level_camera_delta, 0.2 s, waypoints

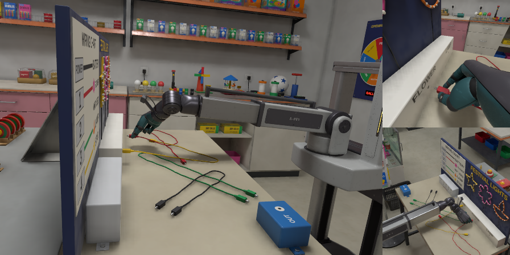R -209 310 1125, -57 82 -12, -20 0 98, 0, tips 17 39 122, 15 64 122, 7 32 73, -8 30 66, -17 31 59. Base. Camera 363, 2 23 97, 100 -7 0

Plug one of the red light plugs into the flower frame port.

R493499497501494498500t500504499i500495499m500500500r500500499l501500501
